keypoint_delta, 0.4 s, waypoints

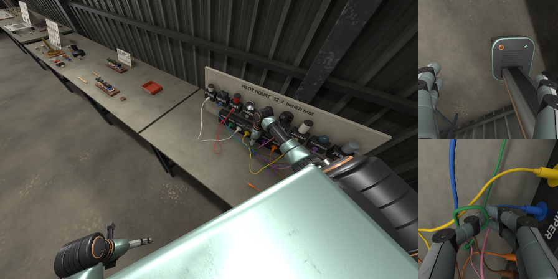R 262 708 495, 0 100 0, 41 0 91, 0, tips 0 -10 147, 12 3 147, -12 6 148. L -302 667 -19, 1 100 0, 93 -1 36, 126, tips 0 75 145, 12 -74 147, -12 -74 147. Base. Head -26 53. Camera 798, 0 80 60, 100 0 0

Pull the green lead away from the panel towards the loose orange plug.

R462478524508500496491500508t500505498i500497499m500495498 L500500500 B500500500
